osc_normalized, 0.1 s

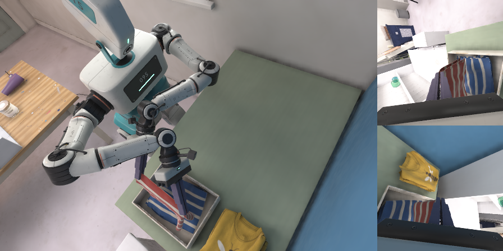R 554 -321 223, 53 -55 -64, -1 -76 65, 3. L 333 -316 219, 16 -75 -64, 1 65 -76, 4. Base. Camera 770 -321 1004, -43 30 -85, 80 57 -20

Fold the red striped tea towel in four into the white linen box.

[-0.003, -0.034, -0.031, -0.016, 0.003, -0.002, 1.00, -0.004, -0.035, -0.033, -0.020, 0.011, 0.000, 1.00, 0.000, 0.000, 0.000]
